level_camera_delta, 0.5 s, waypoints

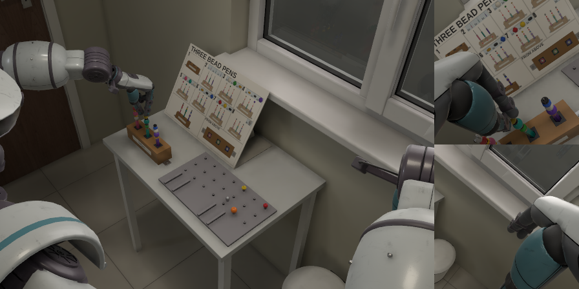R 345 648 507, -1 100 -1, 64 1 77, 119, tips 21 -14 152, 30 130 154, 6 130 155. L -251 930 1206, 3 100 3, -80 4 -59, 0, tips 14 -51 154, 33 -62 155, 9 -56 87. Base. Camera 1823, 0 67 74, 100 0 0

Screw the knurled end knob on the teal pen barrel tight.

R500500500 L501500501500500500505t506512500i493487501m500500500 B500500500
